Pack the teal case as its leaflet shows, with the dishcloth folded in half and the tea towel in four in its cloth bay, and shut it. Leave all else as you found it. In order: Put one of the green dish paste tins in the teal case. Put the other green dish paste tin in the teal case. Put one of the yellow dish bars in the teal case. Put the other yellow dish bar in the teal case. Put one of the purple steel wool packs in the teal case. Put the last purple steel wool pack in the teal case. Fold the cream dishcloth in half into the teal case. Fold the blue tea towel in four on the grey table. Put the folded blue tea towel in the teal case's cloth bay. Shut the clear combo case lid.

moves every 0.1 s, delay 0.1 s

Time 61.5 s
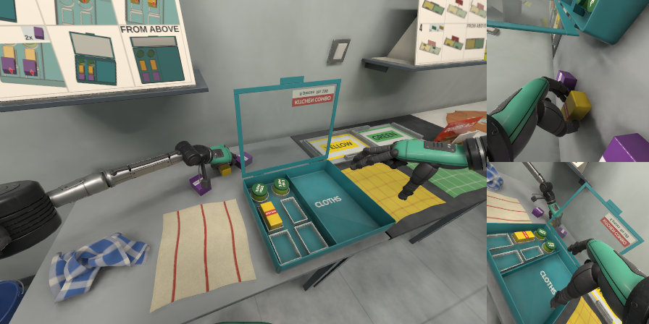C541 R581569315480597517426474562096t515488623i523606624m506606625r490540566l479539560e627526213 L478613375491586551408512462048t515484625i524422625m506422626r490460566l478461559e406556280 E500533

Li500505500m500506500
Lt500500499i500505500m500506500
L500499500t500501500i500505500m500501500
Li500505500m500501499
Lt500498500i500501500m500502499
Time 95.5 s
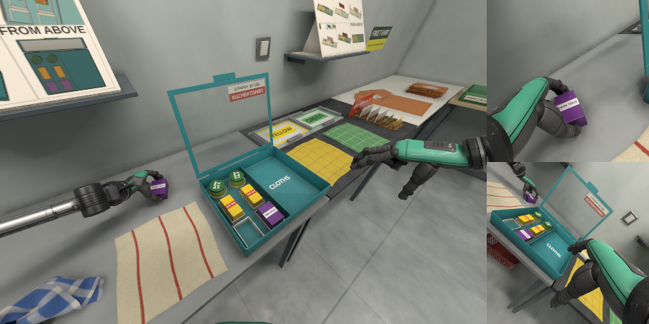C541 R581569315480597517426474562096t515488623i523606624m506606625r490540566l479539560e627526213 L422614343530591529527521406066t514494625i523413626m506414625r490457556l478459551e373545237 E500533

Lt501500500i500501500m500501500
Lt500501500i500499500m500499500
Lt500501500i500498500m500498500
Lt500501500i500497500m500497500
Lt500502500i500497500m500497500
Lt500505500i500494500m500493500r500501504l500501502
Lt500504500i500496500r500501503l500502505
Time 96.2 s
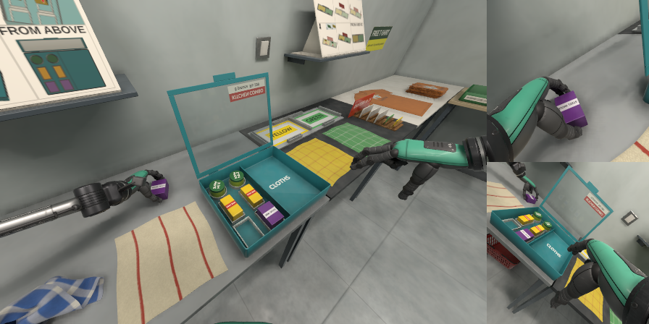C541 R581569315480597517426474562096t515488623i523606624m506606625r490540566l479539560e627526213 L422614343530591529527521406073t515498624i524409626m506410625r490457556l478459551e373545237 E500533

Lr500502506l500501504
Lr500501504
Ll501500502
Lr500500502
Lr500500502l500500502
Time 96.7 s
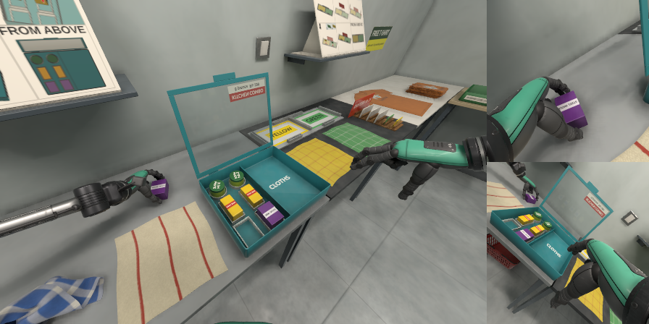C541 R581569315480597517426474562096t515488623i523606624m506606625r490540566l479539560e627526213 L422614343530591529527521406082t515502624i524405626m506405625r490459563l479460557e373545237 E500533

Lr500500502l500500502
Lr500500502
hold
Lr500501501l501501501
L500494500
L500483500r500500501
L500474500500501500500
L501471499500502501500
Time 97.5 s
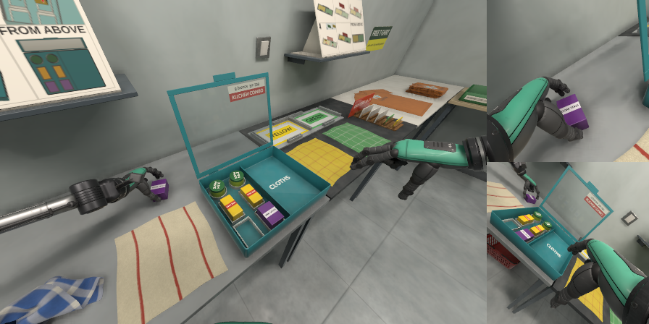C541 R581569315480597517426474562096t515488623i523606624m506606625r490540566l479539560e627526213 L422610343530591529527521406082t515502624i524405626m506405625r490460566l479461560e373544237 E500533

L501476500501505504500
L502485500501510508500
L501493500501513510500
L501496499501515511500
L501497499502515511500
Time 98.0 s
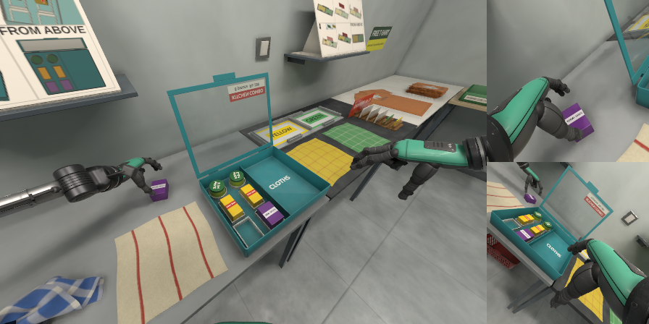C541 R581569315480597517426474562096t515488623i523606624m506606625r490540566l479539560e627526213 L423601342524594526509524403082t515502624i524405626m506405625r490460566l479461560e372540235 E500533

L501498499502515512500
L501498499502515512500
L502498499502515511500
L502498499502515511500
L502498499501515512500
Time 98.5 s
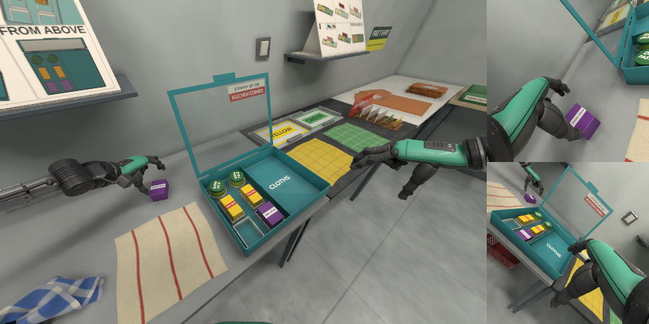C541 R581569315480597517426474562096t515488623i523606624m506606625r490540566l479539560e627526213 L423600342511596525478527406082t515502624i524405626m506405625r490460566l479461560e372540235 E500533

L501497499501516512500
L501498499502516512500
L501498499502515512500
L502498499502515512500
L502498500502515511500
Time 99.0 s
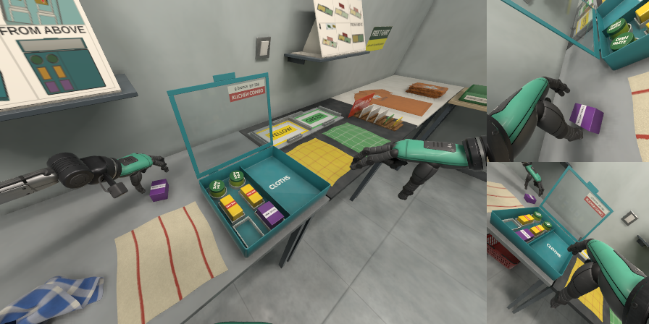C541 R581569315480597517426474562096t515488623i523606624m506606625r490540566l479539560e627526213 L423599342496596527448521417082t515502624i524405626m506405625r490460566l479461560e372540236 E500533

L501499500501515511500
L501498500501515512500
L501498500502515512500e501498505
L501499501502515511500
L500499501502515511500
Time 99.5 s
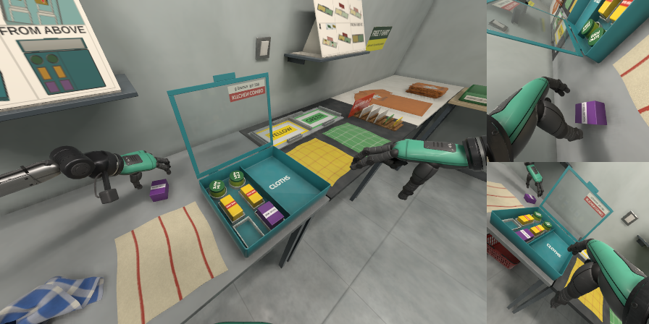C541 R581569315480597517426474562096t515488623i523606624m506606625r490540566l479539560e627526213 L423599342484593533424510436082t515502624i524405626m506405625r490460566l479461560e373540238 E500533

L501499500501515512500
L500499500501515512500
L500499501502515511500
L500499501502514511500
L500502500501511509500
